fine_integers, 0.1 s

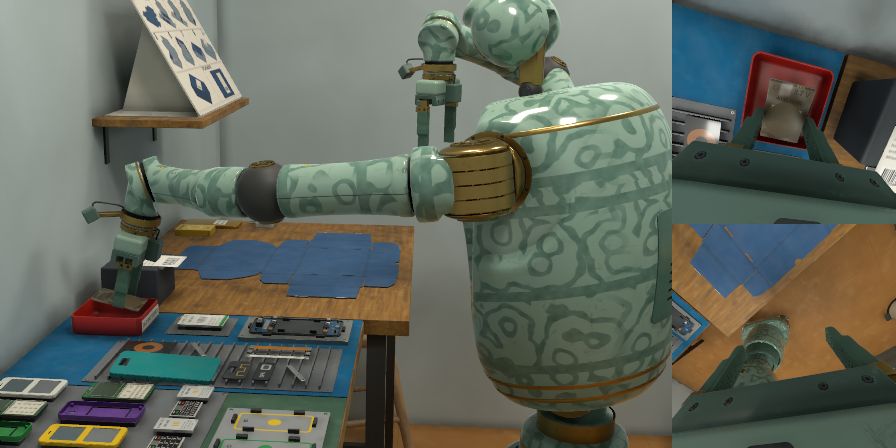R 394 -267 293, 0 0 -100, 0 -100 0, 110. L 727 284 56, 21 10 -97, 45 -90 0, 55. Base. Camera -394 1418 548, 51 -83 -23, -85 -52 1
39354,-26725,29256,-31405,8,18,11000,72710,28356,5609,-29883,-7034,-3602,5491,0,0,0

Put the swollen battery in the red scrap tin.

39349,-26700,29263,-31408,7,20,11000,72447,28301,3796,-29892,-6913,-3694,4913,-4,7,4
